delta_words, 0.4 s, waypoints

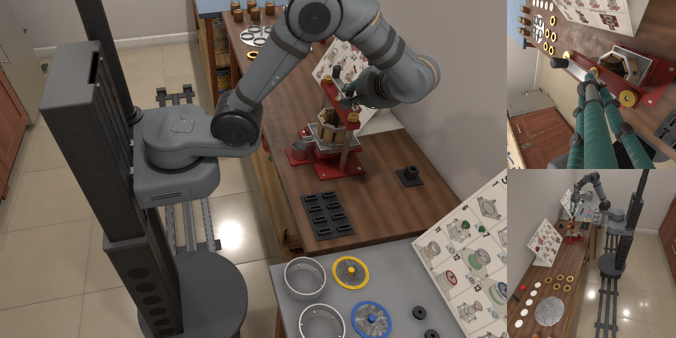R 258 568 831, -13 62 77, 92 37 -14, 26. Base. Camera 1648, -1 72 69, 100 1 0

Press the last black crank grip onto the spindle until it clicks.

R down 4 close 26 B500500500
